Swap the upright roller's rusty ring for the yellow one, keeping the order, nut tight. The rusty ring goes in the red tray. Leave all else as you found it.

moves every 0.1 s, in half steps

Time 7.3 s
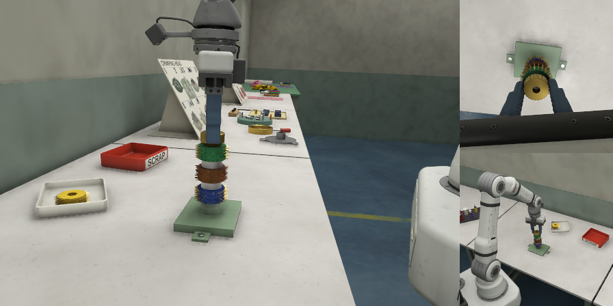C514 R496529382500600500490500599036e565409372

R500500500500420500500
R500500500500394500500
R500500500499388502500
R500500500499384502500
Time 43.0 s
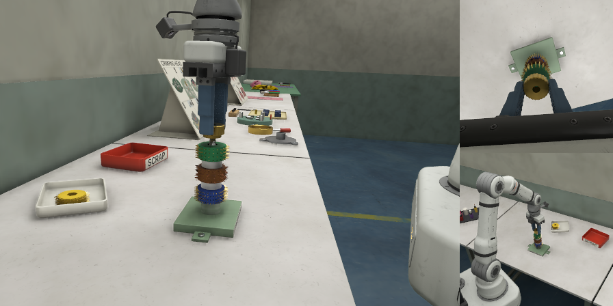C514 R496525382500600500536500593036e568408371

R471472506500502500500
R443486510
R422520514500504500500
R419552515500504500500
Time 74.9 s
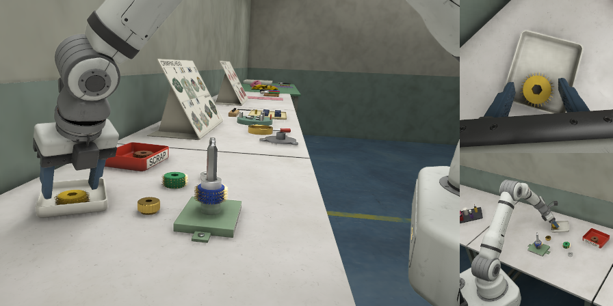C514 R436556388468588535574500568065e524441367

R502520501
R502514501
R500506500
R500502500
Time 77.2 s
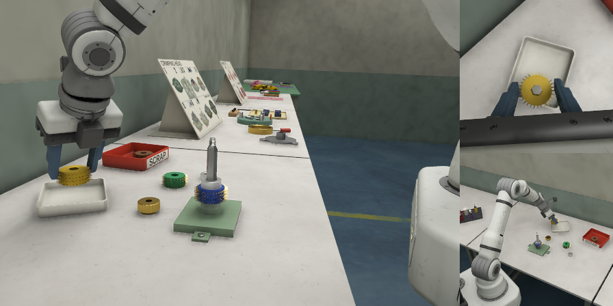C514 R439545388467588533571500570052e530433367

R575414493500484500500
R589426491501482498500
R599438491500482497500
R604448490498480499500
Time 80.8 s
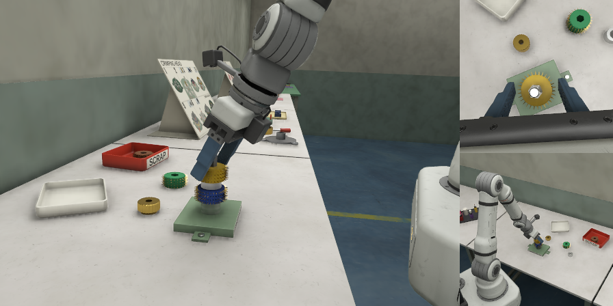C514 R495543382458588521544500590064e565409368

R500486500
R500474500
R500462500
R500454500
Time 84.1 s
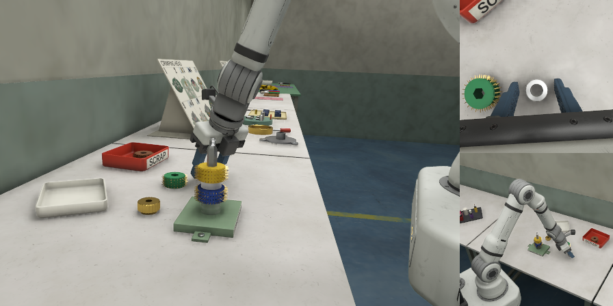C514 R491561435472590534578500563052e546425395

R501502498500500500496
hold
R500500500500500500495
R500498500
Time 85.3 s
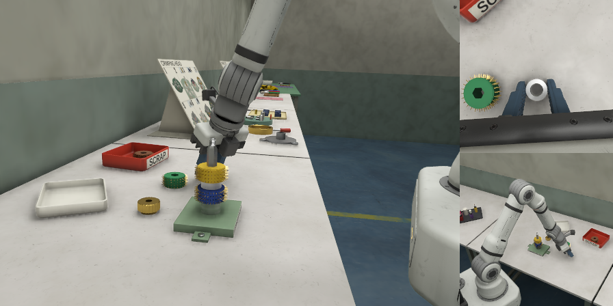C514 R492561435472590534578500563031e546425395

R501468498
R502448494500496500500
R501436486500492500500
R503430472500488500500
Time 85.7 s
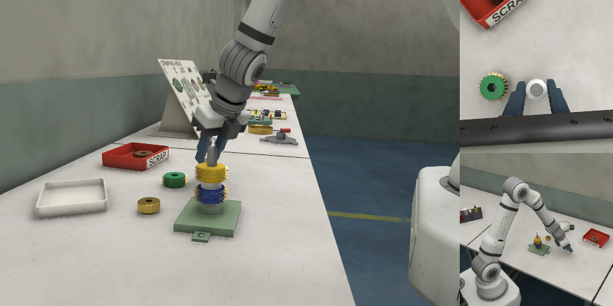C514 R491550433471590533576500566031e552419392

R504426458498486499500
R506422442498484499500
R505422426500482500500
R508430412500480500500
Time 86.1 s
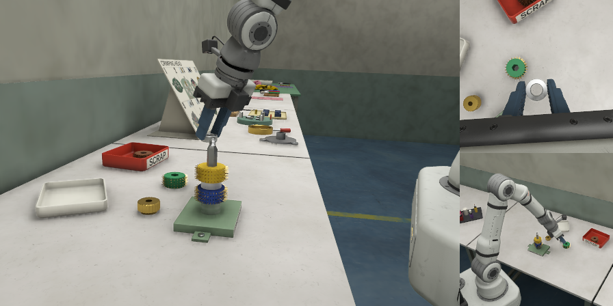C514 R492535420467590530567500574031e564410382

R509436404498478499500
R508446399498478499500
R509454394498478499500
R509464390500480500500
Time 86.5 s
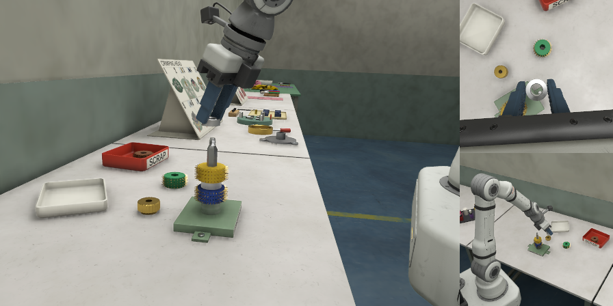C514 R494524400464590525556500583031e578404372

R510476393500482500500
R508496412500488500500
R505512436498492499500
R501520466498494499500
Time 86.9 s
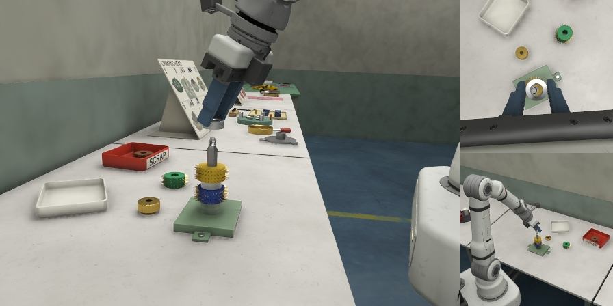C514 R495523383462590522549500587031e583403367

R500516487
R501510498
hold
hold
hold
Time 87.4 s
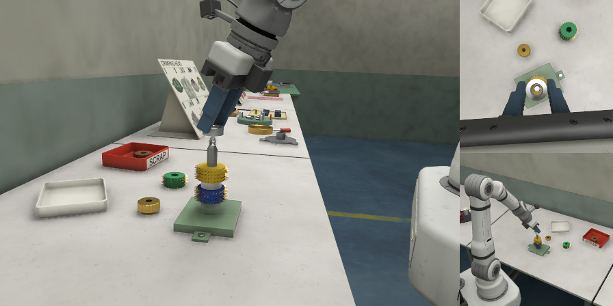C514 R495525382462590521548500588031e581403367

R500508500
R500516500
R500526500
R499528502
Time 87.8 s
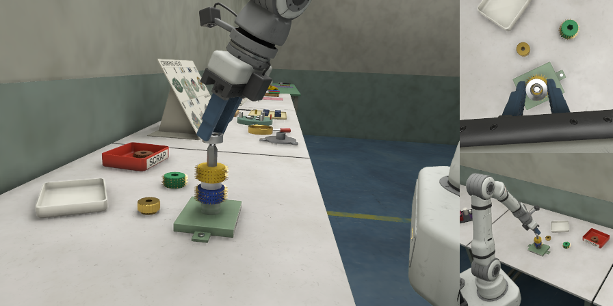C514 R495529382462590521548500588031e578404367

R500532500
R500532500
R500534500
R500532500
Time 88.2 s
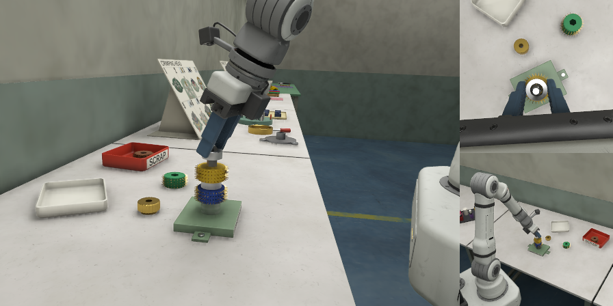C514 R495535383462590521548500588031e572406367

R500526500
R500516500
hold
hold
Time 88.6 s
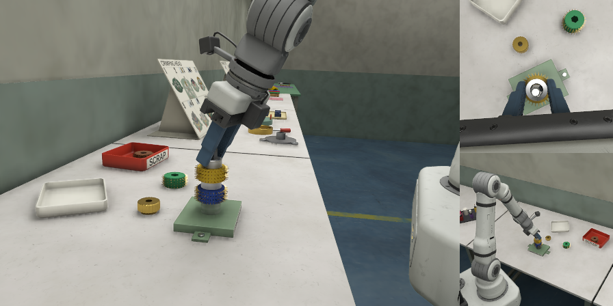C514 R495538382462590521548500588031e569407368

hold
R500504500500500500534
hold
hold
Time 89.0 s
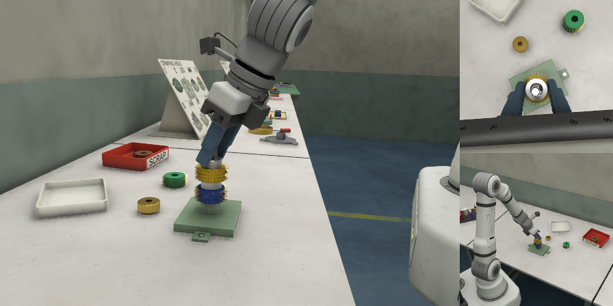C514 R495538382462590521548500588038e569407367

hold
hold
hold
hold
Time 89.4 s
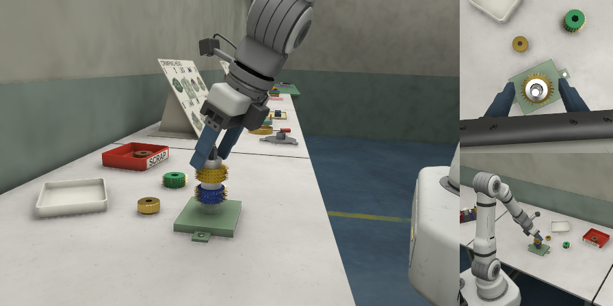C514 R495538382462590521548500588065e568407368

hold
R500492500
R500478500
R500458500
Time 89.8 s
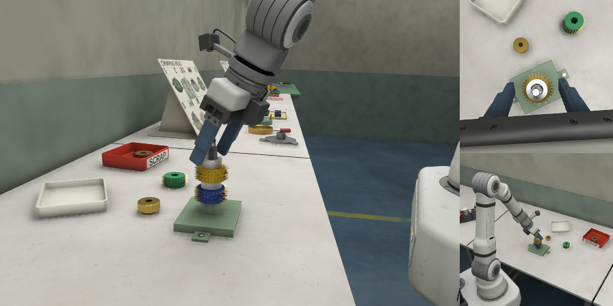C514 R495536382462590521548500588065e570407367

R502440501
R494438511500502500500
R483448530500504500500
R470472555500508500500
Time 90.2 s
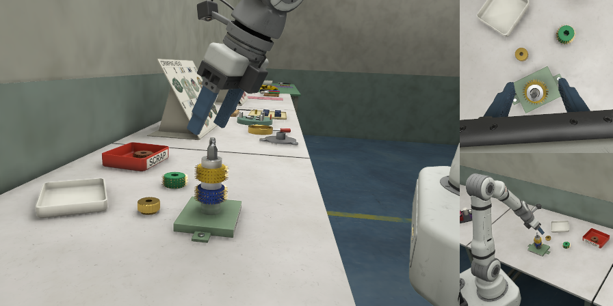C514 R493524386462590522550500587065e579404368

R458498581500510500500
R451522593500514500500
R449538596500516500500
R452548591500516500500
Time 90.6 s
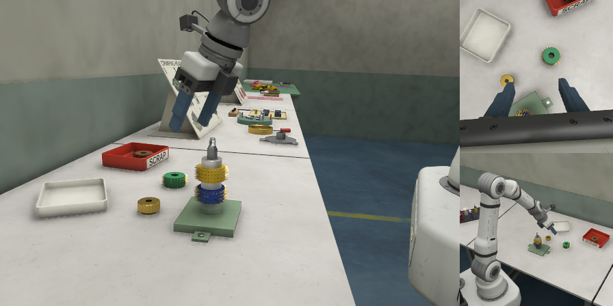C514 R483529405464590525558500582065e569407374

R456558587500516500500
R460570577502516501500
R464582565502516501500
R475582547502512501500
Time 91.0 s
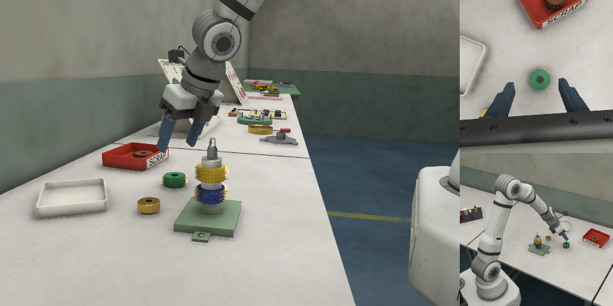C514 R476544420467590529566500575065e553417383

R485570526500508500500
R494550511
R498530503502502501500
R500514500
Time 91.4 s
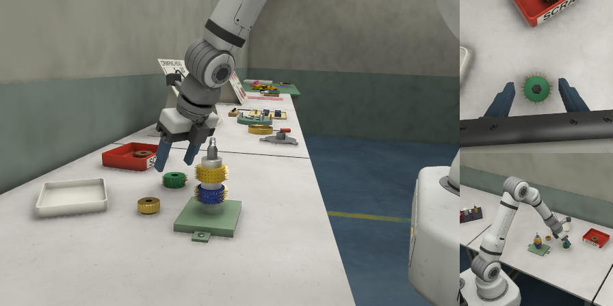C514 R475554422468590530568500573065e544423387

hold
R501500498
R500500500
hold
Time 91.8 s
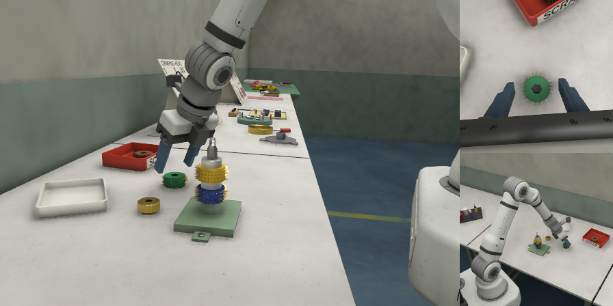C514 R475554422468590530568500573065e544424387

R500502500
R500510500
R500520500
R500528500
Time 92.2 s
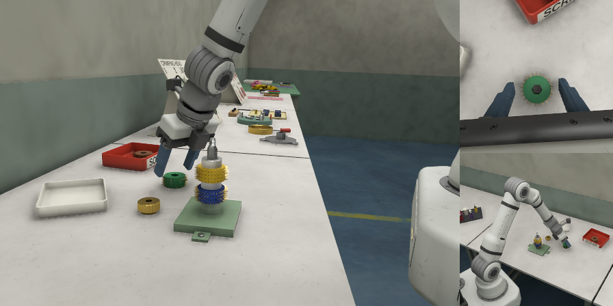C514 R475557422468590530568500573065e542425387

R500530500
R500524500
R500516500
hold
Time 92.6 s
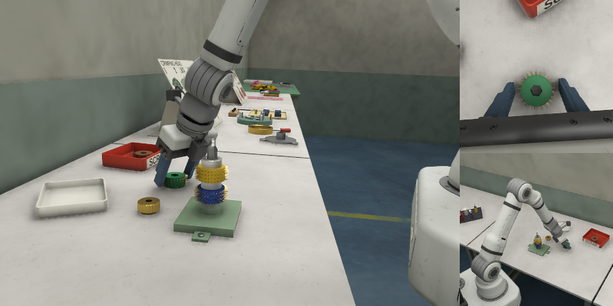C514 R475561422468590530568500573065e539428389

hold
hold
R500500500500500500496
hold
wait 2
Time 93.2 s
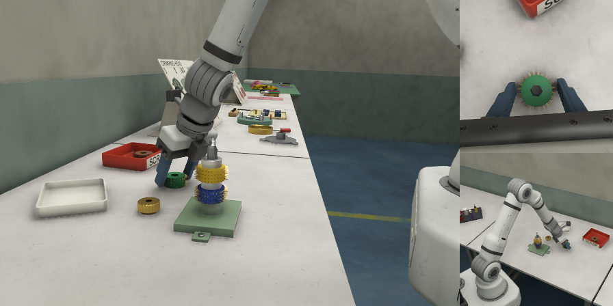C514 R475561422468590530568500573061e539428389

R500498500500500500496
hold
R500498500500500500496
hold
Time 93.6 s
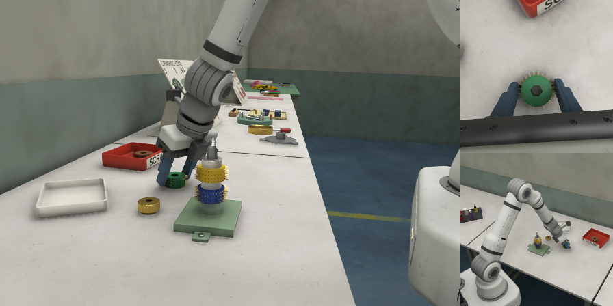C514 R475561422468590530568500573053e539428389

R500500500500500500496
hold
R501500498500500500496
hold
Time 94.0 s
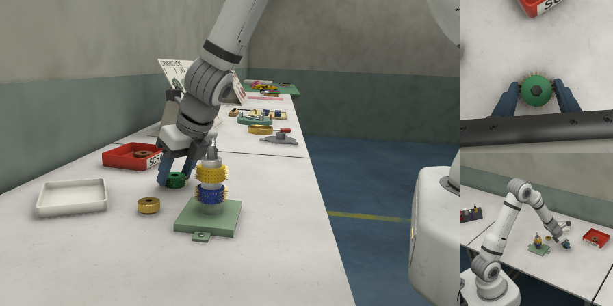C514 R475561422468590530568500573052e539428389

R500492500
R500478500
R502454497500498500500
R507432488500494500500
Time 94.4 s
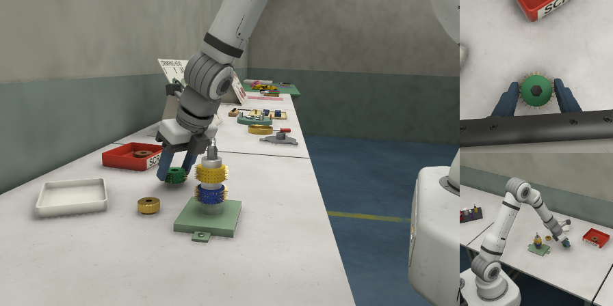C514 R475557422468590530568500573052e542425387

R513414475500492500500
R523406459500488500500
R529408444498486499500
R536414432498484499500
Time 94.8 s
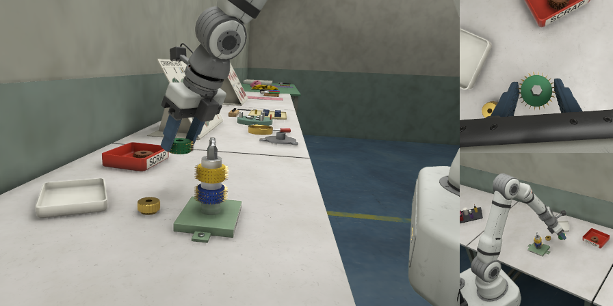C514 R479538415465590528562500578052e556414381

R541424421498484499500
R546434415500484500500
R548446409500486500500
R550458405501486498500
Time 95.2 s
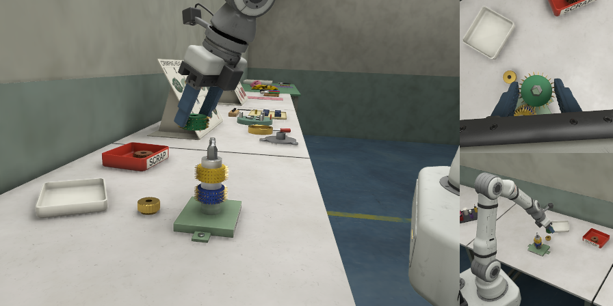C514 R487524398462590524554500584052e574405371

R547478413498488499500
R538500431498490499500
R523516455
R508520479
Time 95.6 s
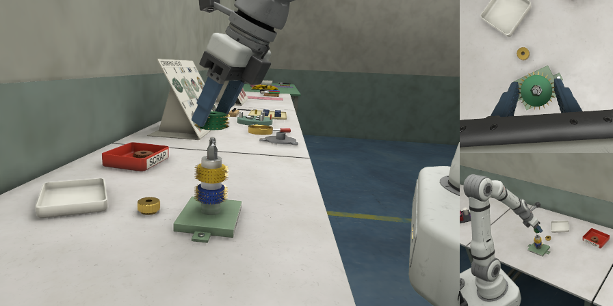C514 R495523383462590521548500588052e583403367

R502514494
hold
hold
hold
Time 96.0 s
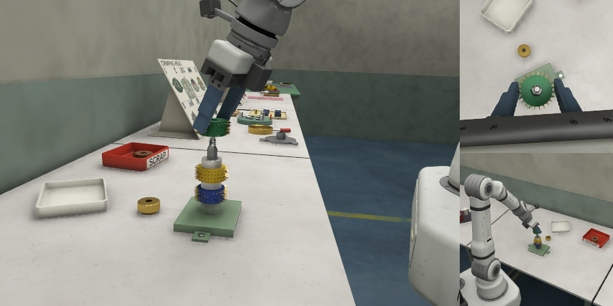C514 R495524383462590521548500588052e581403367

R500508500
R500518500500502500500
R500528500
R500532500
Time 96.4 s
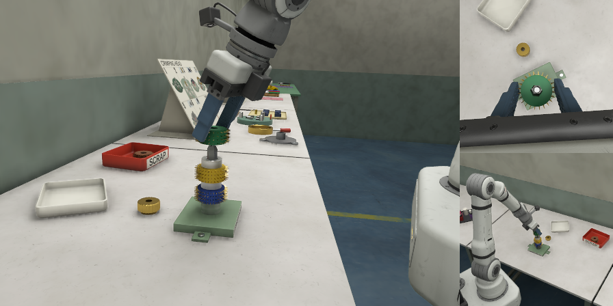C514 R495528383462590521549500587052e578404367

R500532500
R500530500
R500524500
R500516500
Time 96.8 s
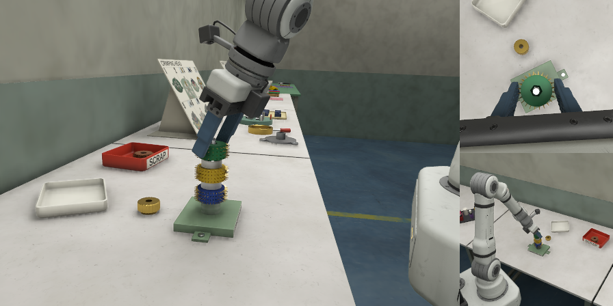C514 R495534383462590521549500587052e573406367

R500508500
hold
hold
R500504500500500500512
